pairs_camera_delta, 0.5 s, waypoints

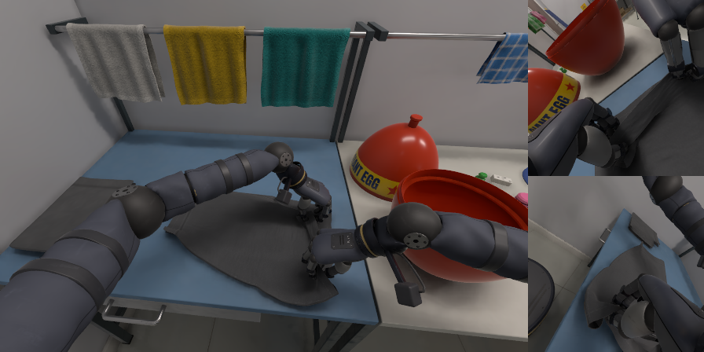R 125 214 495, -3 74 68, -98 -17 14, 2, tips 16 42 123, 20 59 126, 3 58 125, -13 54 123, -28 54 110. L 136 118 644, 0 75 67, -99 -7 8, 15, tips 16 -31 125, 21 -60 125, 4 -61 125, -12 -61 122, -27 -63 109. Base. Head 0 42. Camera 1327, 0 -74 -67

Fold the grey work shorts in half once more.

R: position x=+1 y=+0 z=-1 grip=-2 thumb thumb_x=+4 thumb_y=+29 thumb_z=-15 index index_x=-1 index_y=-21 index_z=-8 middle middle_x=+1 middle_y=-8 middle_z=-4 ring ring_x=+1 ring_y=-1 ring_z=-1 little little_x=+0 little_y=+0 little_z=+0 | L: position x=+6 y=-3 z=-3 rotation rx=+0.2 ry=-0.1 rz=+0.2 grip=+30 thumb thumb_x=-1 thumb_y=+19 thumb_z=-1 index index_x=+0 index_y=-13 index_z=+0 middle middle_x=+0 middle_y=-12 middle_z=+0 ring ring_x=+0 ring_y=-13 ring_z=+0 little little_x=+0 little_y=-13 little_z=+0 | base forward=+0 left=+0 turn_left=+0.0 | head pan=-0.6 tilt=-0.2
